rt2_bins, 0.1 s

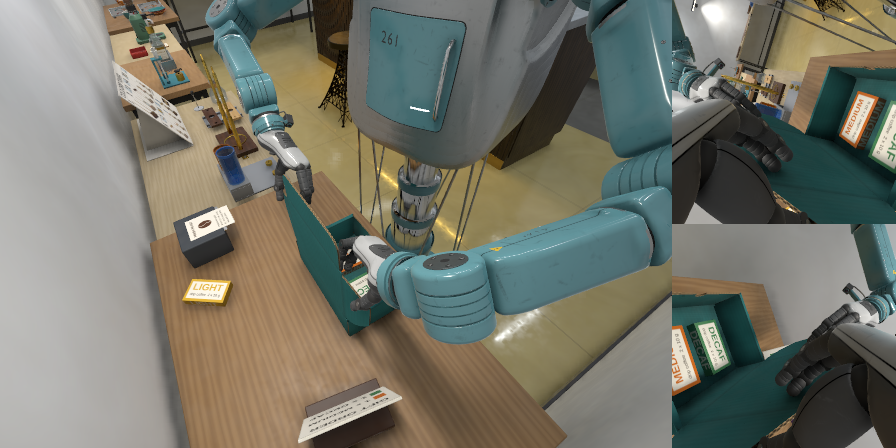R 402 -63 204, 41 16 -90, -6 99 15, 53, tips 14 12 124, 21 81 126, 4 81 125. L 462 167 203, 29 -34 -89, 52 84 -15, 53, tips 14 -13 124, 21 -81 125, 4 -81 125. Base. Camera 635 351 631, -43 -51 -74, -71 70 -7

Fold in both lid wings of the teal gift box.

0 126 131 128 128 128 108 113 128 128 128 128 128 128 128 128 128 125 127 128 129 128 149 109 127 129 128 128 128 128 128 128 128 128 128 128
